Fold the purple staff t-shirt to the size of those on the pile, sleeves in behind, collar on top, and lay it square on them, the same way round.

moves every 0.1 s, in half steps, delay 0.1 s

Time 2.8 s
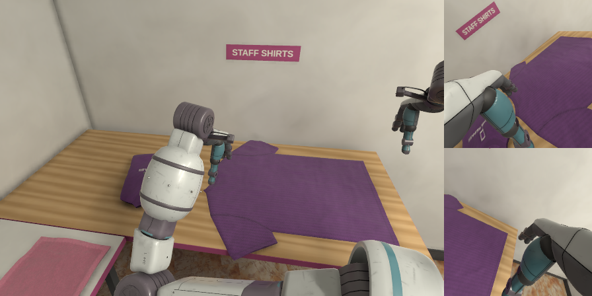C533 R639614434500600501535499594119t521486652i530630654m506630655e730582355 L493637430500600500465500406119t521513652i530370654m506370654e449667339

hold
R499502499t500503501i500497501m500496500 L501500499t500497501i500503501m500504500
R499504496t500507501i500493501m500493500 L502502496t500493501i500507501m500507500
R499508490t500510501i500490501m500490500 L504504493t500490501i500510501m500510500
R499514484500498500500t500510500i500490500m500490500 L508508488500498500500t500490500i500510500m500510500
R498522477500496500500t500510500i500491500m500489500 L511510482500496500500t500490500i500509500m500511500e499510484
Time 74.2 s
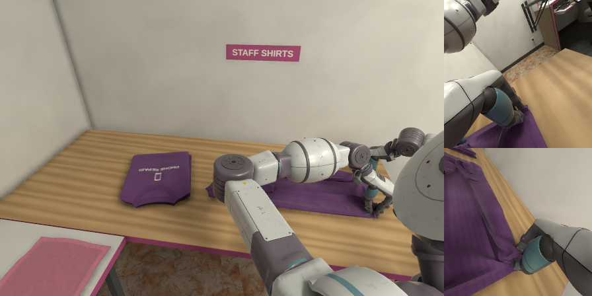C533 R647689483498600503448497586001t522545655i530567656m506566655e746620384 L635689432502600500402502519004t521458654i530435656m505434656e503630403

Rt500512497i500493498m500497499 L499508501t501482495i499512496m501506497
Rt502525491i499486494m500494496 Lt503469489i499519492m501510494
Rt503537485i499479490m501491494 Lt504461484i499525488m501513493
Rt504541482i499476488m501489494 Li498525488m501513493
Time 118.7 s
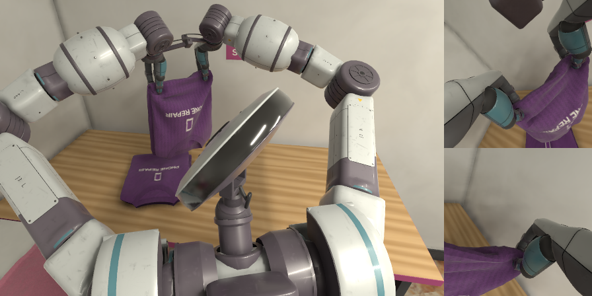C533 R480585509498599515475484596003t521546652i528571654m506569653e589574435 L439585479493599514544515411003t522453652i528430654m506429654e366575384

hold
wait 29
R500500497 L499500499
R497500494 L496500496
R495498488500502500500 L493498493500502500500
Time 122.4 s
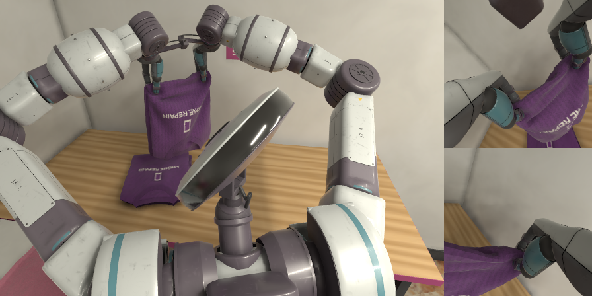C533 R478585505498599516479484596003t520546652i528571654m506569653e588572435 L436585476493599514540516410003t522453652i528430654m506429654e363577380

R483498458501508499500e489500502 L474498472500508500500e473524476
R480498453500510500500e484510509 L469498469501508501500e468536478
R478500447500510500500e481504506 L466498466503510500500e466536472
R477498443501510499500 L462498462501510499500
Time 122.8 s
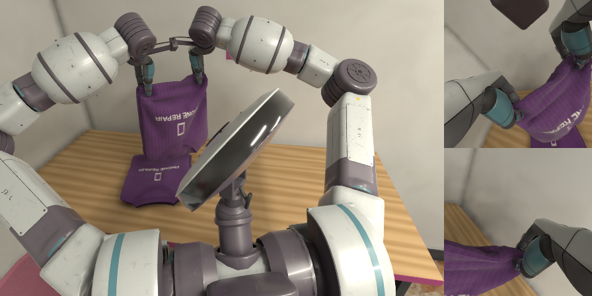C533 R474585495499599517485484597003t520546652i528571654m506569653e586573435 L430585470494599516535517408003t522453652i528430654m506429654e356583375

R475496435501512499500 L462498456500512500500
R476496430501514499500 L464496452500512500500
R476498433500514500500 L465498453500512500500
R477498434500512500500 L466498455500512500500
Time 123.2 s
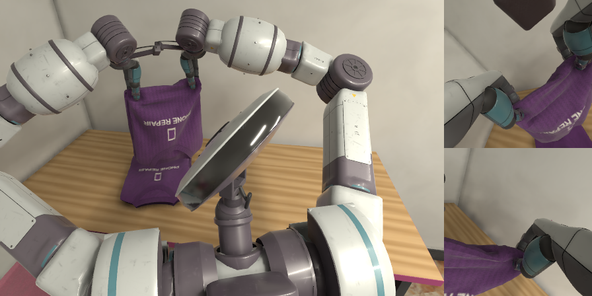C533 R469585484501598518492482598003t520546652i528571654m506569653e582569435 L423584462495598517528518406003t522453652i528430654m506429654e351587368

R475498435500512500500 L469500455500512500500e469540461
R477500434501512499500 L471498454500512500500
R477500434501514499500 L471500451500512500500
R476500433501514499500 L475500450500514500500
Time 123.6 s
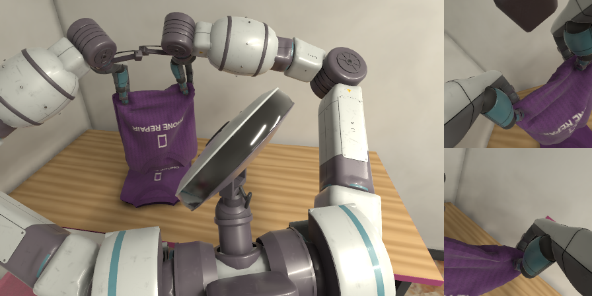C533 R464585469502598519502481598003t520546652i528571654m506569653e575563433 L416585451497598518519518404003t522453652i528430654m506429654e343595357

R477498431500512500500m501491496e464460479 L479500448503514500500
R480500431500512500500e466456475 L481500447501514499500
R484502430501512499500 L479502445500512500500
R486506429500512497500 L479504445500512500500
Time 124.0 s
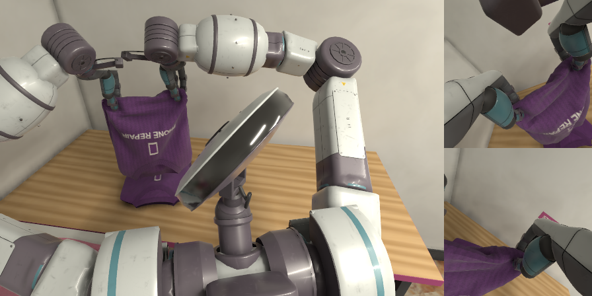C533 R459585455503598520511480597003t520546652i528570654m506569653e568556429 L411585441498598520510520402003t522453652i528430654m506430654e338600346

R488508429499514499500 L479510445500514500500
R490510427500514500500 L479512448500514500500e483538450
R491512432501512499500 L481512450500512500500
R494514438500510497500e468476480 L483514456499512499500
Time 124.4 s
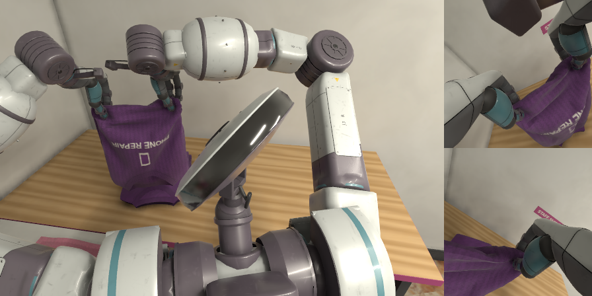C533 R457587440505598520519479596003t520546652i528570654m506569653e560551426 L407587430500598521501521402003t523453652i528430654m506430654e335606335

R496514446499510499500e474470475 L486514461500512500500
R496518455500510500500e480472478 L491520470500510500500
R497522462500508500500e481482485 L495524474
R498528472499506499500e482492492 L496530481499504499500
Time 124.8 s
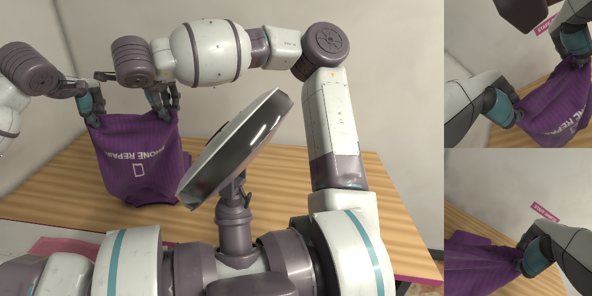C533 R456591430507598520526479594003t519546652i528570654m506569653e556546422 L405591423501598521494521402003t523453652i528430654m506430654e333611325

R499530476499504499500e486498497 L498530486499504499500
R501528483e490500498 L498526489499504499500
R501522486500502500500 L502520490
R502514490 L500512492500502500500
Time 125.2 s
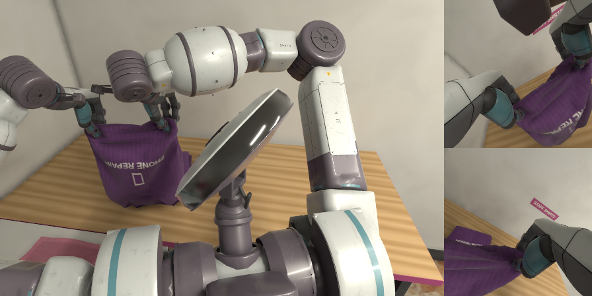C533 R456596427508598520527479594003t519546652i528570654m506569653e554546422 L405596421502598520492521402003t523453652i528430654m506430654e332613320

R500508494500502500500 L499508496
hold
hold
R500500500
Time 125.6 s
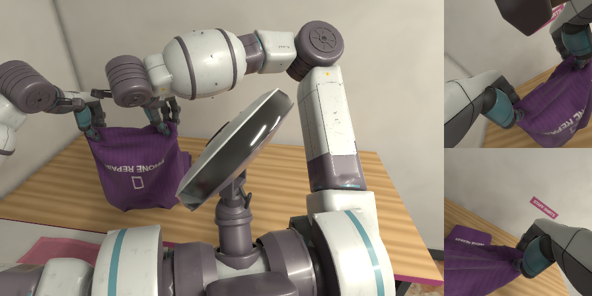C533 R456598426508598520528479594003t519546652i528570654m506569653e553546422 L404598420502598520492521403003t523453652i528430654m506430654e332614318

hold
Rt506530488
hold
hold
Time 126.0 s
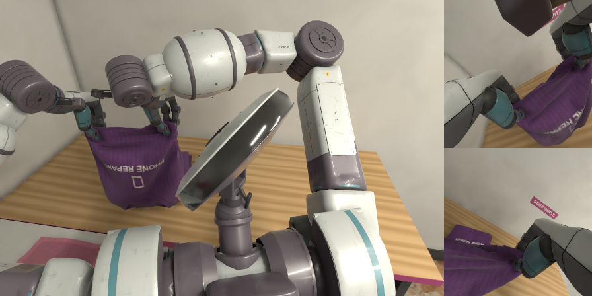C533 R456598426508598520528479594003t519546652i528570654m506569653e553546422 L405598420502598520492521402003t523453652i528430654m506430654e332614318

hold
Ri500477491
hold
hold
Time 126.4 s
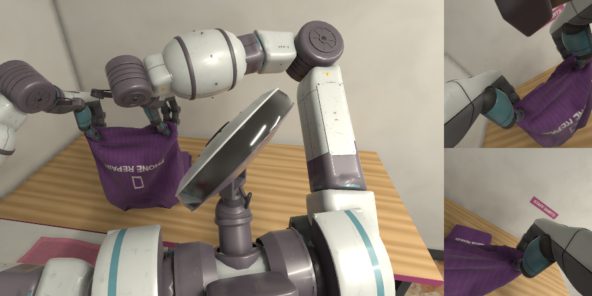C533 R456598426508598520528479594003t518546652i525570654m506569653e553546422 L405598420502598520492521402003t523453652i528430654m506430654e332614318

Rt507531487i504477490m500490495
hold
Rm501490496
hold
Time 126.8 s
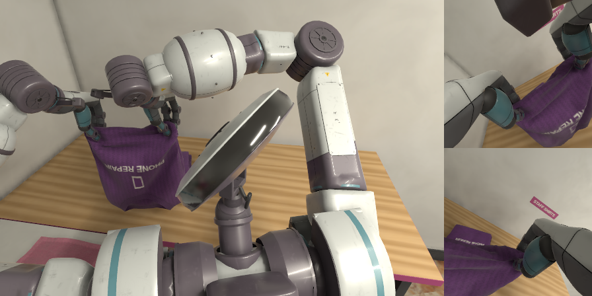C533 R456598426508598520528479594003t518546652i526570655m505569653e553546422 L405598420502598520492521402003t523453652i528430654m506430654e332614318

hold
Ri502477490
Rm500490495
hold
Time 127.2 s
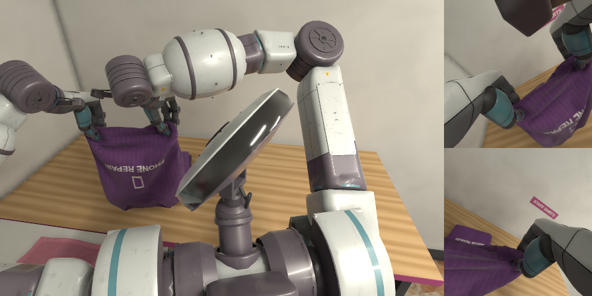C533 R456598426508598520528479594003t518545652i524570654m506569654e553546422 L405598420502598520492521402003t523453652i528430654m506430654e332614318

hold
hold
hold
hold
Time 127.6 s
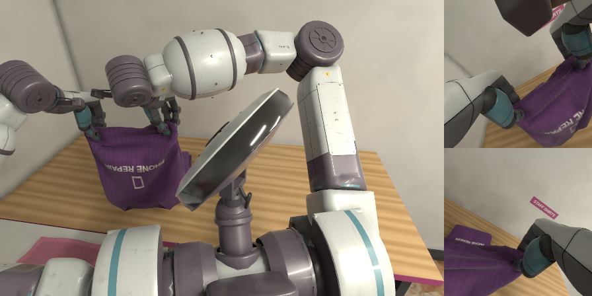C533 R456598426508598520528479594003t518545652i525570654m505568654e553546422 L405598420502598520492521402003t523453652i528430654m506430654e332614318

hold
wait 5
R500502503 L501502501
R500504506499500501500 L500504506
R498508513 L498508513
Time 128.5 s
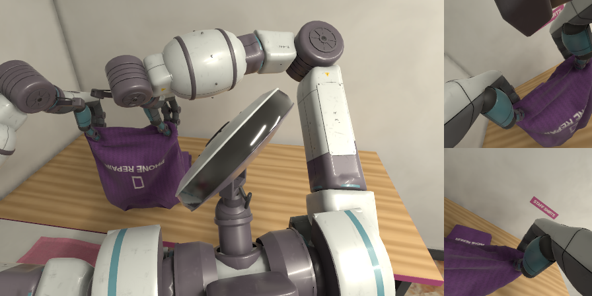C533 R456598426508598520528479594003t518545652i525570654m505569654e553547422 L405598420502598520492521403003t523453652i528430654m506430654e332614318

R498510518497500500500 L498510518499500501500
R498514527 L498514527496500501500
R497518532497502500500 L497516532
R496520539496502501500 L496520539497500500500
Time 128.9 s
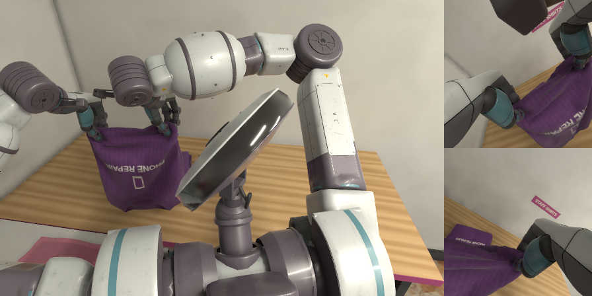C533 R455600430508598518528481594003t518545652i525570654m505568654e554550425 L404600425502598519492519402003t523453652i528430654m506430654e332614322

R494522546494500503500 L494522546496500501500
R494522555494500503500 L494524555494500500500
R495522559494500503500e512524519 L494522561493500501500
R495522562493500504500e511524517 L494522561493500501500
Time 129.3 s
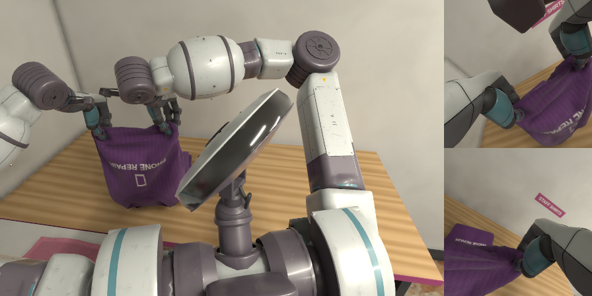C533 R454605440507599514529485595003t518545652i525570654m505568654e555555429 L403605434502599515492515402003t523453652i528430654m506430654e333614330

R494520561493500504500 L494522561493500501500
R494524561493500504500 L494524561493500501500e507494546
R492526559493500504500 L494524561493500501500e508494547
R494530558491500503500 L494528558492500500500e508496544
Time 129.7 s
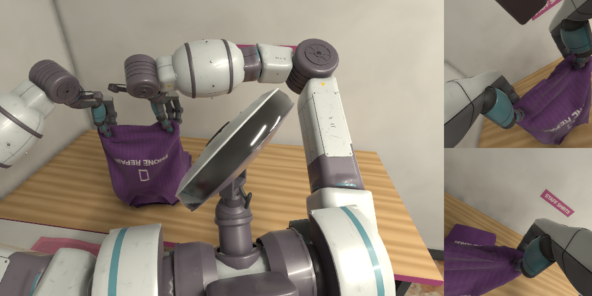C533 R453610452505600508529491595003t518545652i525570654m505568654e557561433 L402610447501600509491509401003t523453652i528430654m506430654e335613340

R494530558491500503500 L494532558490500501500e508498544
R494532555493500504500 L492532556491500503500
R494534555493500504500 L494534555493500501500
R495536554493500504500 L495536554493500501500
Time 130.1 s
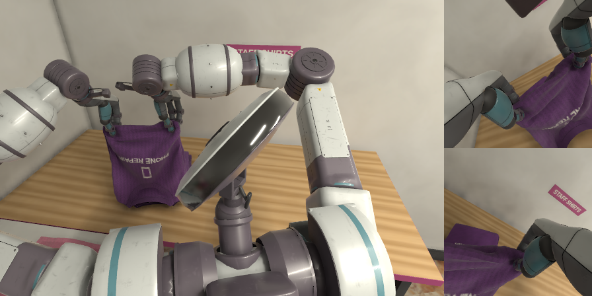C533 R452616464503600502529498596003t518545652i525570654m505568653e557567437 L401616458500600502491502400003t523453652i528430654m506430654e337613349

R494538552493500504500 L494538552493500501500
R495540551491500503500 L495540551490500501500i501520492
R494540549491500503500t507532487 L495540551490500501500
R494542549491500503500 L494542549493500501500
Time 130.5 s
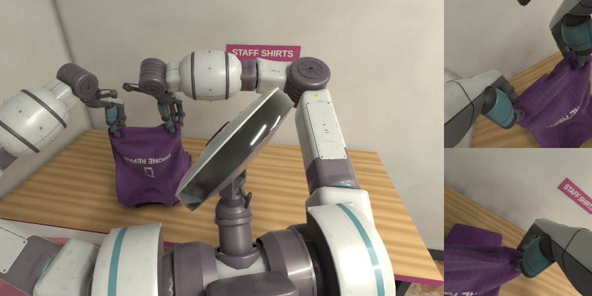C533 R451624474501600495529504596003t518545652i525570654m506568653e557575440 L400624469500600495491495400003t523453652i530430654m506430654e340614359

R494542549493500504500 L494542549493500501500t502470487i499520491m501510496e514504539
R494542549493502504500 L493542548493500501500e514502536
R495542548493500504500 L495542548492500500500e518502543
R495544548493500504500 L495542548492500500500t501469487e517504539
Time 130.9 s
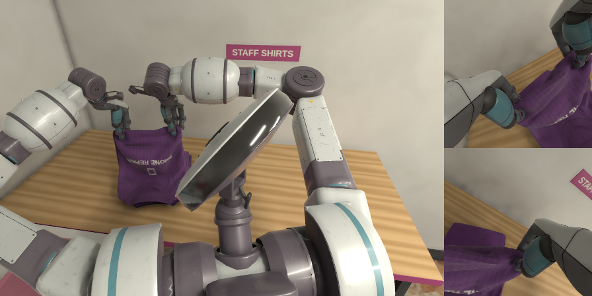C533 R449632484499599489530511595003t518545652i525569654m506568653e555582444 L399633479499599489491489401003t524454652i531430654m507430654e343615366

R496544545493500504500 L497544547493500501500m500510495e518506540
R496542542491500503500m501490496 L496542542494500503500
R496536537494500503500i504477491 L494538538493500501500i498520491m500511495
R496530531496500501500 L496532531493500501500
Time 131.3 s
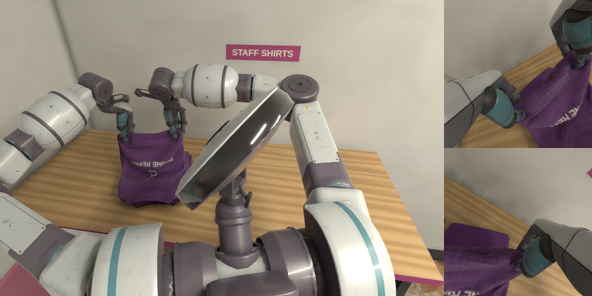C533 R449641493497598483529517594003t518545652i525569654m506568654e554588446 L398641488499599484492484402003t524454653i531430654m506430654e347616374

R496526525497502503500i502476490 L496528525
R498522521497500503500t505534486 L498520521499500501500i498521491
R498518515497500503500 L498516515497500500500
R498510510m501490495 L500512511
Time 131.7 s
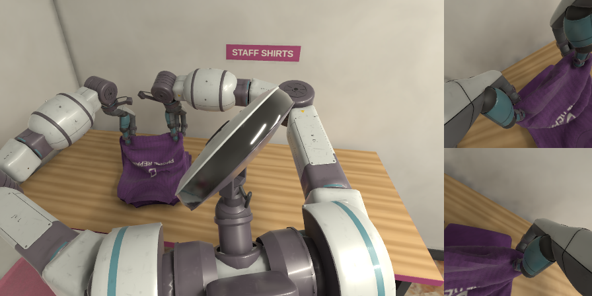C533 R448647498496598480529520594003t518544653i525568654m506567654e552592447 L397646493498598480492480402003t523454653i529430654m506431654e349618379

R500506506 L500508506t502468486
R500502503
hold
hold
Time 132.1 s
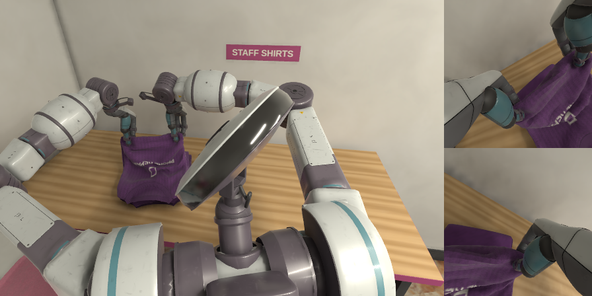C533 R448648499495598480529521593003t518544653i525568654m507567654e552593447 L397648494499598479491479403003t523454653i527430654m506431654e350618379

hold
hold
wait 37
R501502501 L500502503499500501500
R501504504497500500500 L500504506
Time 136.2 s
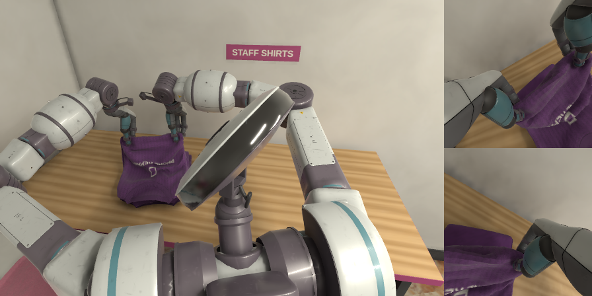C533 R448648499495598480529521593003t518544653i525568654m507567654e552593447 L397648494499598479492479403003t523454653i527430654m506431654e350618379

R502506511 L501506510497500500500
R501510516496500501500 L501510516494500500500
R501514521494500503500 L501514521493500501500
R500518527491500503500 L500518527493500501500
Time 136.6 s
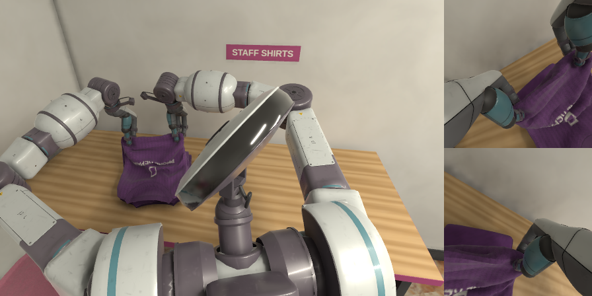C533 R448650502495597477529524593003t518544653i525568654m507567654e551595448 L397650497498597476492476403003t523454653i527430654m506431654e352618383

R500520533491500503500 L500522533493500501500
R499524534491502503500 L500526535490500501500
R500528535490502504500 L500528535490500501500e530498541
R500528535490500504500 L502528537490500501500
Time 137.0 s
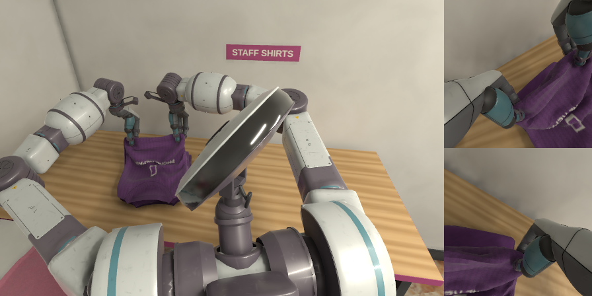C533 R448654508493595471529530591003t518544653i525568654m507567654e549598448 L397654502498595470492470405003t523454653i527430654m506431654e356619389

R500530535490500504500 L500528535489500502500
R499530534490500504500 L500530535489500502500
R500532535490500504500 L499532534489500502500
R499532534490500504500 L499534534490500501500
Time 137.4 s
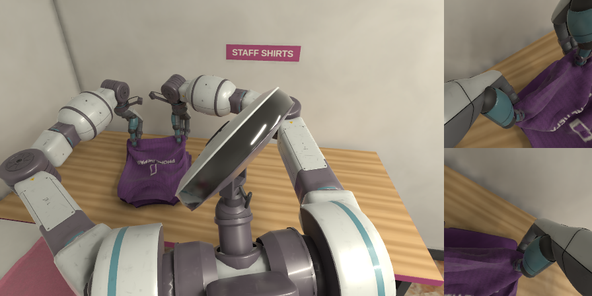C533 R448660515491593463528538588003t518544653i525568654m507567653e545604449 L397660509497593463492462408003t523454653i527430654m506431654e364619398

R497532532490502504500 L499534531487500501500
R498532530489502502500 L498536530487500501500
R498534527489500502500 L499534528489500502500
R498532527490500504500 L498534527489500502500
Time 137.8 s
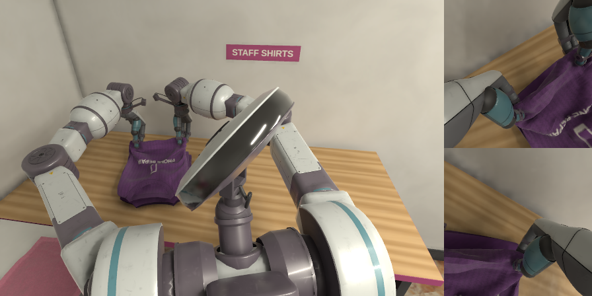C533 R448667521488588455527547584003t518544653i525568654m507567653e536611449 L397667516497588454493453412003t523454653i527430654m506431654e375622408

R496530523490500504500 L496530523489502502500
R498524518491500503500 L498526518491502503500
R498520513494500503500 L497520514493500501500
R498516510496502501500 L498516510
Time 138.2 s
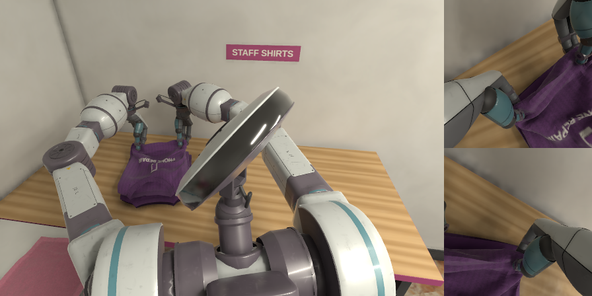C533 R448673525486585449526553581003t518544653i525568654m507567653e530616448 L396673520496585447493447415003t523454653i527430654m506431654e383623415

R498510507496502501500 L500510506496500501500
R498506504 L498508504
hold
hold
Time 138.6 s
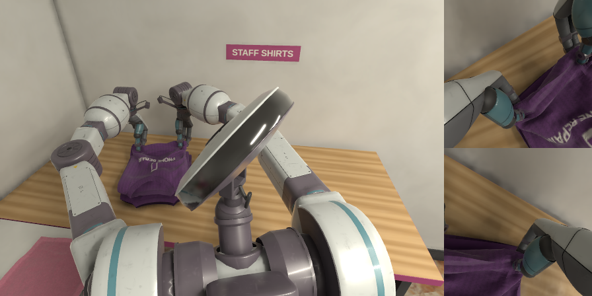C533 R447674526485584447526555580003t518544653i525568654m507567653e527617448 L396674521495584446493446416003t523454653i527430654m506431654e386624417

R500500500
hold
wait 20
R500502500499500501500 L500502500497500500500
R500506500 L500506500
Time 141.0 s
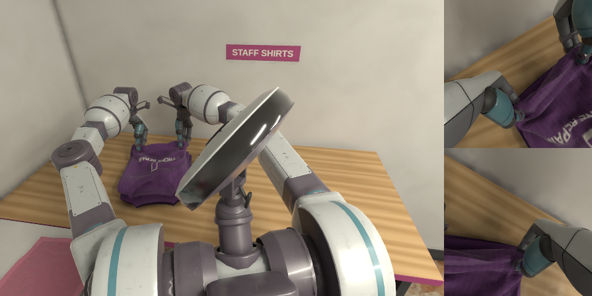C533 R447674526485584448526554580003t518544653i525568654m507567653e527617448 L396674520495584446493446416003t523454653i527430654m506431654e387624417

R500510500496500501500 L501510501497500500500
R500512500496500501500 L500514500496500501500
R500512500496500501500 L499512499
R501510501 L499510499497500500500
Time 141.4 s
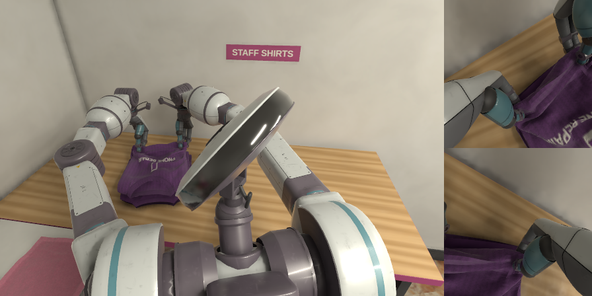C533 R447676526485583446525556579003t518543653i525568654m507566653e526618448 L396676520495583444493444418003t523454653i527430654m506431654e388624418

L500504500
hold
R500500500
hold
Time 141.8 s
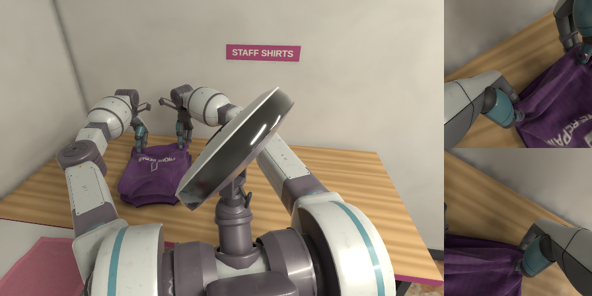C533 R447677526484582445525557578003t518543653i525568654m507566653e525619448 L396677520495582443493443418003t523454653i527430654m506431654e389625419

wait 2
Rt507533487i504478491m500492496 Lt502470487i502520492m500509496
Rt505519493i504489495m499501499 Lt501483493i502508496m500500498
Rt502497499i501509500m499514501 Lt499505499i501491500m500488500
Rt501485500i498520500m500515500 Lt498517501i500482501m500484501
